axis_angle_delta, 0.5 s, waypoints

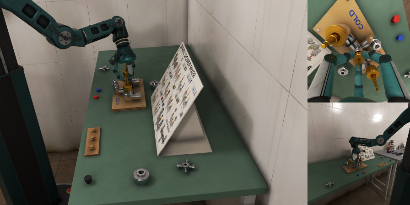R 209 452 941, -4 3 -100, -93 37 5, 24, tips 0 -20 151, 17 10 151, -19 11 152. Base. Camera 1145 -423 1544, -57 65 -50, 76 64 -5

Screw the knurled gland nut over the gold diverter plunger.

position: -0.1 0.0 0.0; rotation: -0.01 0.01 -1.00 62.8; gripper: 0.9; thumb: -0.1 1.6 -0.8; index: -2.2 -0.8 -1.2; middle: 2.5 -1.6 -1.7
base: 0.0 0.0 0.0
